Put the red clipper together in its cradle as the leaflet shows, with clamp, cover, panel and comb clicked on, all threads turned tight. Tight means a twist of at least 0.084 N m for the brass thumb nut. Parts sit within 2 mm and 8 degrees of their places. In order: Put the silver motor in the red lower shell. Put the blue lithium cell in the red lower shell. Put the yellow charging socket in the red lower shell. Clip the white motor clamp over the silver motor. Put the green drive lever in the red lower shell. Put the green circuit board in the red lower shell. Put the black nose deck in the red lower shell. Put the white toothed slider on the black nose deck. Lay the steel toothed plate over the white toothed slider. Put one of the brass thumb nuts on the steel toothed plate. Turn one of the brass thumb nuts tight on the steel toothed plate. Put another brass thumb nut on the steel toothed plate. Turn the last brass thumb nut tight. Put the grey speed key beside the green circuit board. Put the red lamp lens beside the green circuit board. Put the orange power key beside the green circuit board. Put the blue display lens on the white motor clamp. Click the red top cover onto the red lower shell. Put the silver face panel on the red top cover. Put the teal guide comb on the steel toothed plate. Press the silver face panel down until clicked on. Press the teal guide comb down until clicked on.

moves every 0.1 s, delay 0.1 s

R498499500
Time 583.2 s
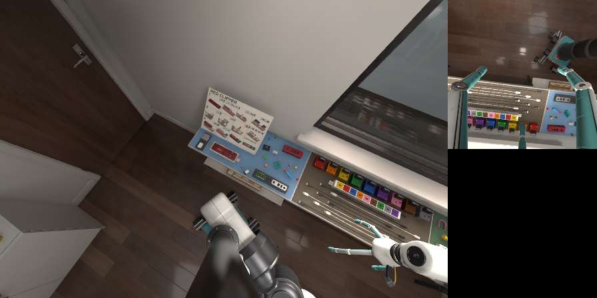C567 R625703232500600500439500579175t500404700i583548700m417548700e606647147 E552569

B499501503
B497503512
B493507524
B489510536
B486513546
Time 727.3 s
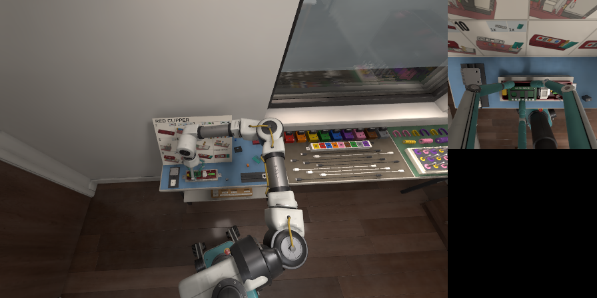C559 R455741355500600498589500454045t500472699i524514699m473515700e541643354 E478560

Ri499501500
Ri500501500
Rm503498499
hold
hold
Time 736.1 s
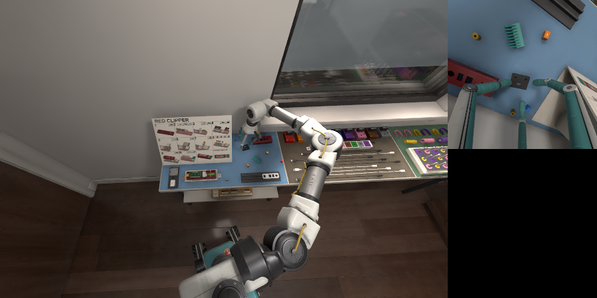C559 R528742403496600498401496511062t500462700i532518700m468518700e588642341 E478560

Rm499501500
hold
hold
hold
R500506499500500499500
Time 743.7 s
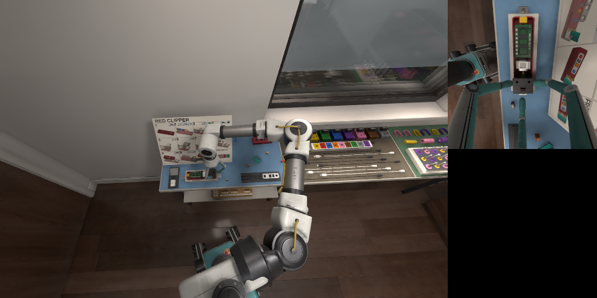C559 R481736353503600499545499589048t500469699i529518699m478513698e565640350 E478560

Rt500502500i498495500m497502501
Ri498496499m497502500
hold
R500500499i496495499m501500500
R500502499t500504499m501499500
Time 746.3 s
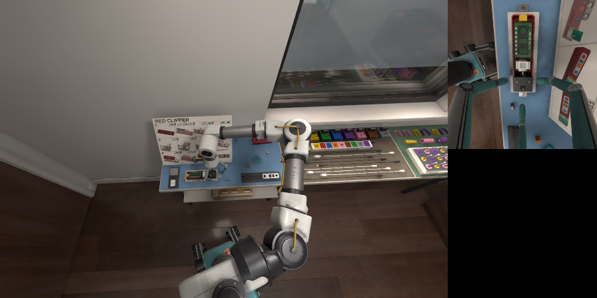C559 R481737353503600499545499589074t500457700i537522700m462522700e564640350 E478560

R499490499
hold
hold
hold
R486492496t500503500i498499500m502499500
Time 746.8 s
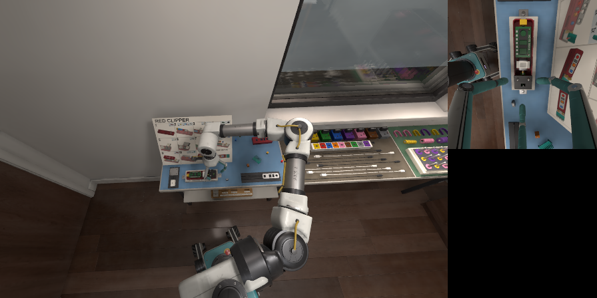C559 R481734353503600499545499589074t500457700i537522700m462522700e565638350 E478560

R471487493501500501500t500508500i493496500m507496500
R451487488t500504499i494497499m506497499
R438492485t500519496i476486494m524486494e444498508
R430497483500500501500t500503500i498499500m502499500e436500506
R427499483t500502501i500500501m500500501e434501502
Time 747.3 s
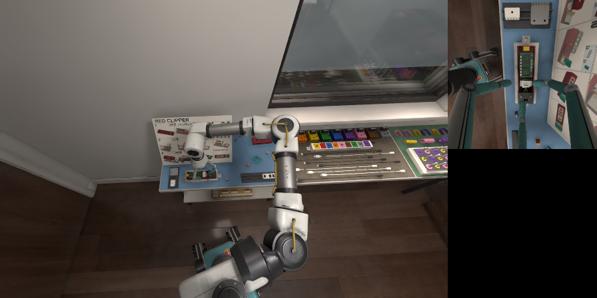C559 R462729348503600500545499589037t500473697i520512696m480512696e546636352 E478560

R427498483500500502500e435503498
R428500482m498501501
R435505483
R445511486501500502500
R464523490
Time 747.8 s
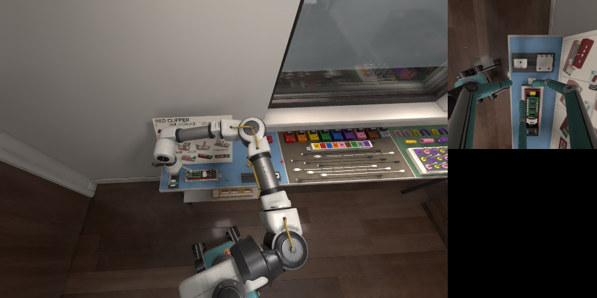C559 R435731343502600499545500589052t500467699i527516699m472516699e523638351 E478560

R481531495
R494526498
R498514499
hold
hold
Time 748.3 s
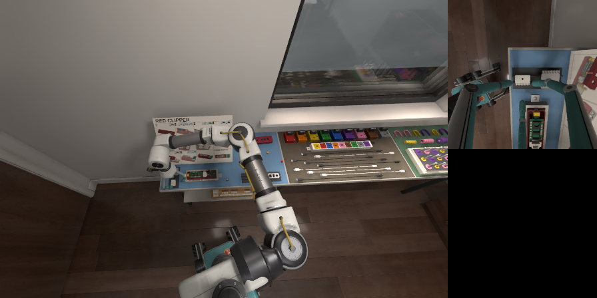C559 R428741342500600500545500589052t500467699i527516699m472516699e514645350 E478560

hold
R500506499
R499512499
R499515499
R499512499
R500507499
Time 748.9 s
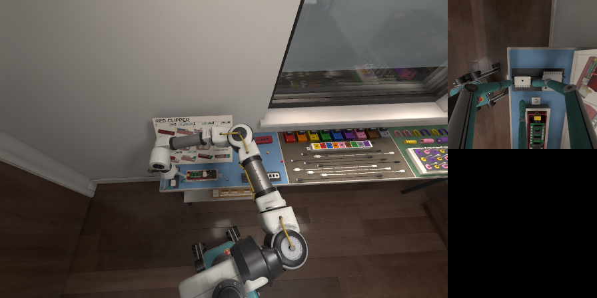C559 R428744342500600500545500589052t500467699i527516699m472516699e513647350 E478560

hold
hold
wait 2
R499500499t500502500i498499500m502499500
Rt500504500i496498500m504497500
Rt500505500
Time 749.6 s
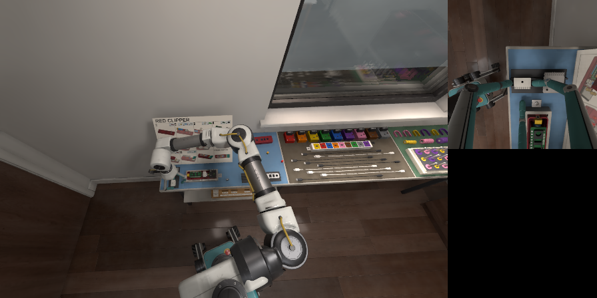C559 R428746342500600500545500589049t500469699i526515699m473515699e513648350 E478560

Rt500504500i496498500m504498500
Rm503498500
Rt500504499i495497499m505497499
Rt500504499i494497499m505497499
R500497499t500505499i494496499
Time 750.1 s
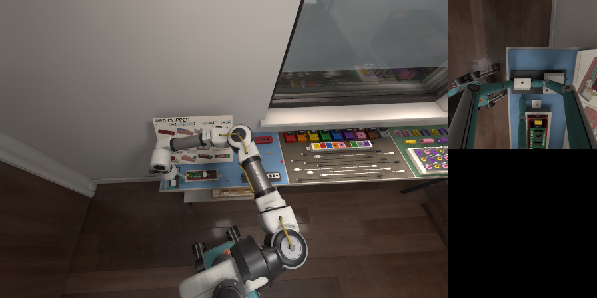C559 R428746342500600500545500589041t500472699i524514699m479512699e513648350 E478560

R500494499
R500491499m501499500
R500489498i495495499
R500488498
R500488499
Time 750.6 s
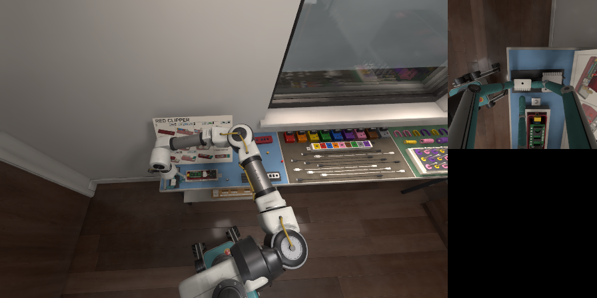C559 R428743342500600500545500589037t500473699i522515699m482510698e514646350 E478560

hold
R499495499i497494499
hold
hold
hold
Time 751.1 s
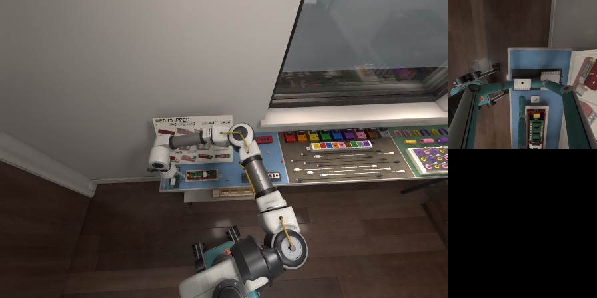C559 R428741342500600500545500589037t500473699i523514700m482510698e514646350 E478560

R502483499e503489500
R505468500
R517464502
R530474504500499501500
R543486508
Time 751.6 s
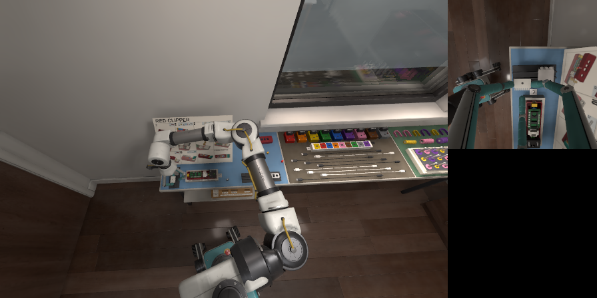C559 R433731343499600500545500589037t500473699i523514700m482510698e520639351 E478560

R550493510
R554497510
R555499510499500500500
R555499510500500501500e558498500
R555499510e557498497
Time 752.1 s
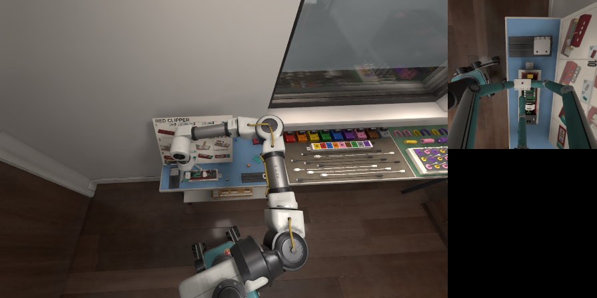C559 R453730347498600500545501589037t500473699i523514700m482510698e539638353 E478560

R555499510e558498494
R555500509499500500500
R553500510
R551502509
R542508507500500500500
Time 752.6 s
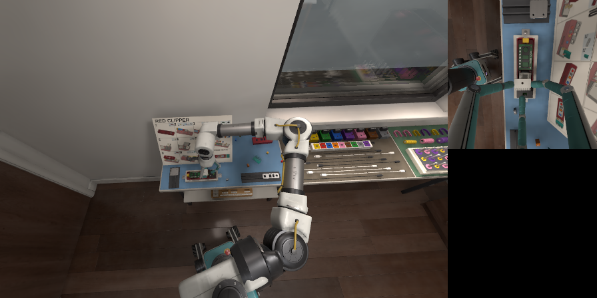C559 R478731352496600499545502589037t500473699i523514700m482510698e567638349 E478560

R531514505
R517520502
R506521501
R500515499
R499507499
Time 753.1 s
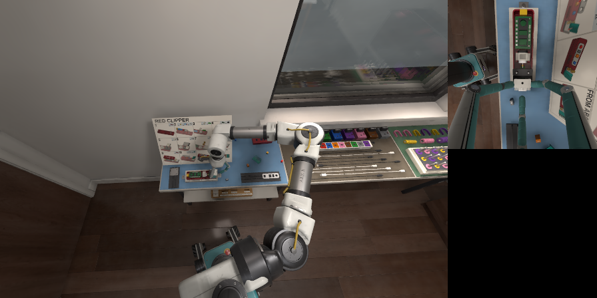C559 R486738354496600499545502590037t500473699i523514700m482510698e574643347 E478560

hold
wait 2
R499500499500501500500
hold
R499501499
R499501498
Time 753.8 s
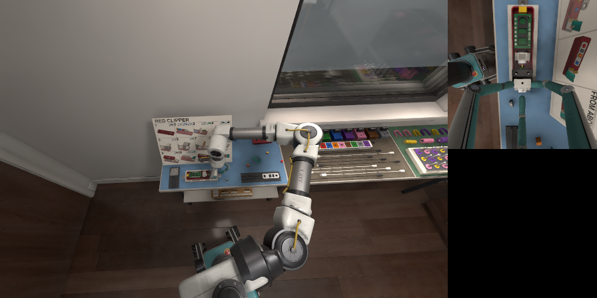C559 R486739354496600499545502589037t500473699i523514700m482510698e574643347 E478560

R499501498
hold
hold
Rt500502500i498497499
R500500499500500500500t500501500i501500500
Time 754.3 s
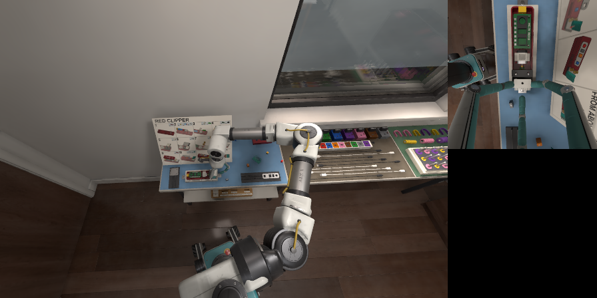C559 R486739354496600500545502589037t500473699i523514699m482510698e574643348 E478560

Rt500499500m499501500
Rt500498500i502501501m498501500
Rt500498500i503501501m497502500
Rt500497500i504502501m497502500
Rt500497499i506503500m497502500
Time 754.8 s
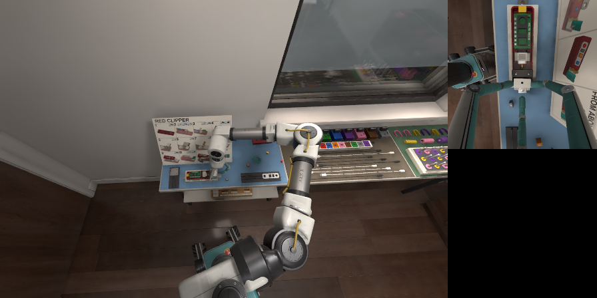C559 R486739354496600500545502589041t500470699i523515699m480511699e574643348 E478560

Rt500498500
Rt500501500i505503500
Rt500501500i501501500m496503500
Rt500498500i501500500m494504500
R499497498m494504501
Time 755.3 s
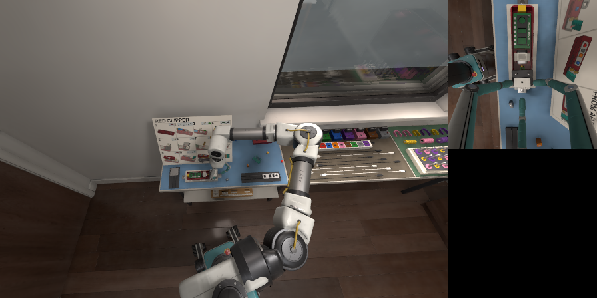C559 R486740354496600500545502589050t500469699i529518699m476514699e574643347 E478560

R500494498i500499500
R500491498e504493498
R500487499m499500500e503494498
R500484499e503493498
R500485499
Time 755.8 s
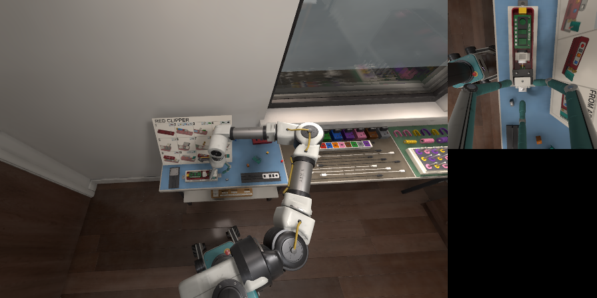C559 R486737354496600500545502589055t500466699i530517699m471517700e574642347 E478560

R500490499
hold
hold
hold
hold
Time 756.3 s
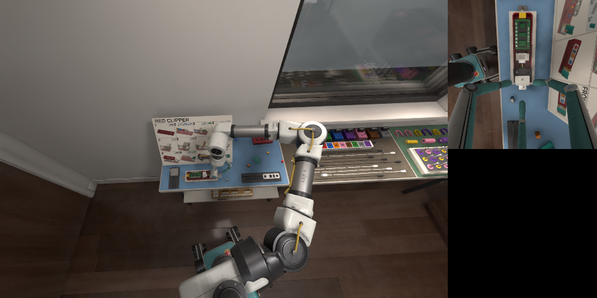C559 R487733353496600500545502589055t500466699i530517699m471517699e575639346 E478560

R488492499500507500500t500495500i504502500m496502500
R474486500499515500500
R455486501497529499500i503502500m497502500
R440492502495540497500
R431497503494548496500e429498514
R428499503494551496500e426499510
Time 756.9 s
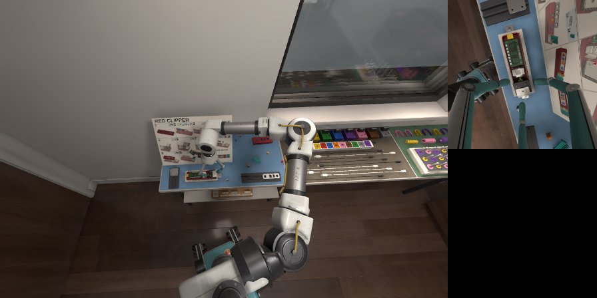C559 R474729353497600497569504572064t500462699i533519699m467519699e562637350 E478560

R428499503495552496500e427501505
R428498502496552495500e429504500
R428498502496552494500e427505495
R429500502496550494500
R437505501497545494500
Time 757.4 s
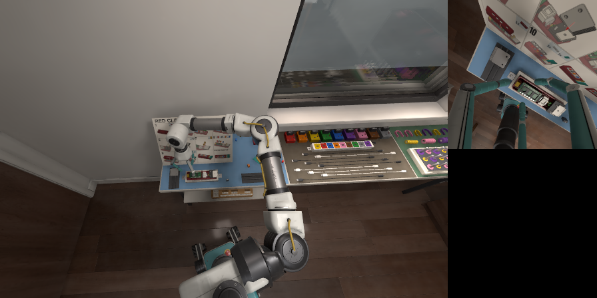C559 R444729355500599490600500504064t500462699i533519699m467519699e530637351 E478560

R447511500498536495500
R466522497499523497500
R483530495
R495525496501504500500
hold
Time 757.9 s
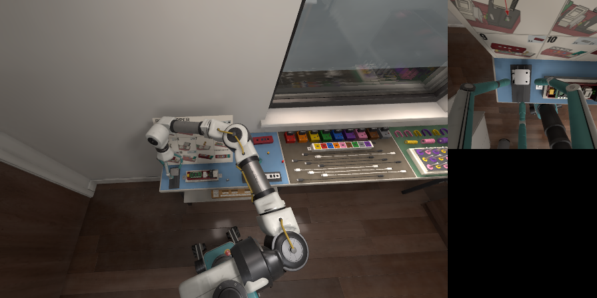C559 R425735355502599485590492457064t500462699i533519699m467519699e510644347 E478560

hold
R500500498
hold
hold
R499506498500499500500
R499512498
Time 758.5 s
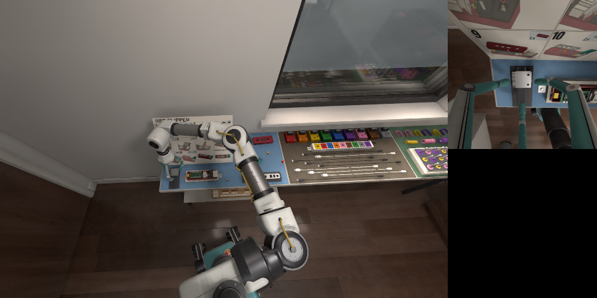C559 R424739354501599486590493456064t500462699i533519699m467519699e509645347 E478560

R499515498
R499512498
R499507498
hold
hold
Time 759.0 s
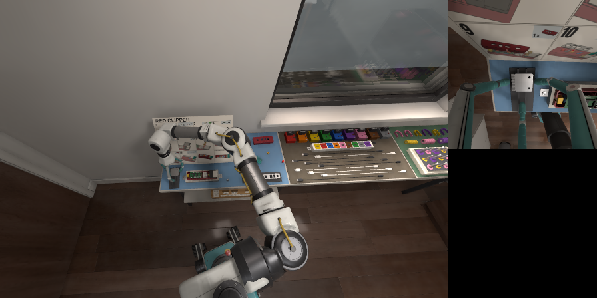C559 R424744354501599486590493457064t500462699i533519699m467519699e508648347 E478560

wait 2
Rt500504500i496498500m504498500
hold
Rt500504500i496498500m504498500
Rt500504500i497498500m503498500
Ri495497499m505497499
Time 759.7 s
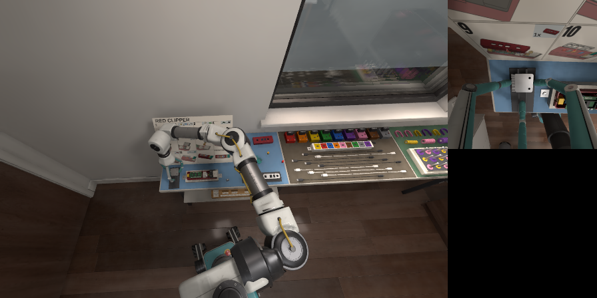C559 R424744354501599486590493457056t500465699i529517699m471517699e508649347 E478560

Rt500507499i491494498m509495498
R500498499
R500496499t500508499i492493499m506496499
R500493499i493492499
R500490500
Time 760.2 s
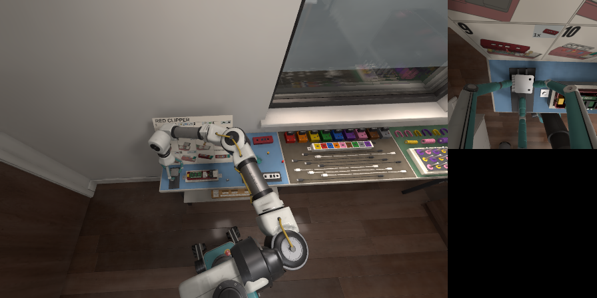C559 R424744354501599486590493457046t500468699i526518699m480512698e508649347 E478560

R500489500t500505499i495492498m499501500
R499488500t500504499i497493499m497502501
R499490500t500503499i498493499m496503501
R499493500t500502499i499494499m496503501
Rt500502500i499496499m497502501
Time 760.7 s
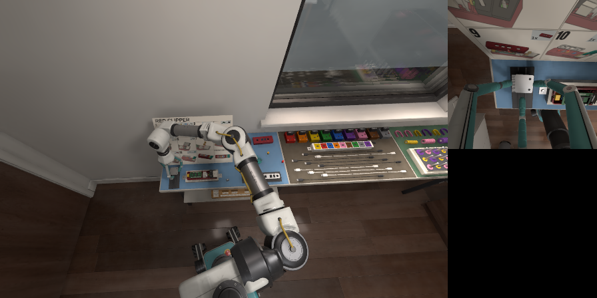C559 R424740354501599486590493457048t500467699i527517700m478513698e508646347 E478560

Rt500504500i496495499m500499500
Rt500507499i491493498m504497499
Rt500508498m506497498
R500496499501497501500m504498499
R500483500502484502500t500505499i495492498m500501500
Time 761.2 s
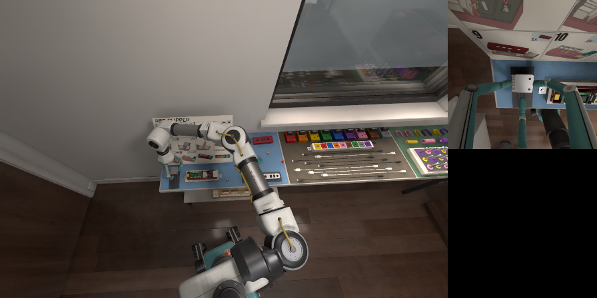C559 R424740354501599486590493457046t500468699i527518700m480511698e508646347 E478560

R502470502503468504500t500504500i496493499m497502501
R510467502504454505500t500503500i497493499m496502501
R520473500505445506500t500503500i498495499m496502501e524483506
R531483499505440505500t500503500e533486508
R538490498505439504500m498501501e540487508
